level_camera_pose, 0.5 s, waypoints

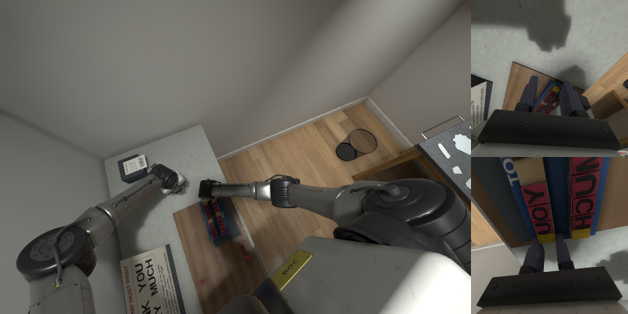R -120 925 142, 0 100 0, -94 0 -35, 23. L -264 797 167, 0 100 0, 77 0 64, 40. Base. Head -40 69. Camera 965, 0 93 36, 100 0 0
R470731286500600500406500465023 L434699292500600500577500564040 B500500500 E500500

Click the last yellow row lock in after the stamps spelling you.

R470730285499600501406500465022
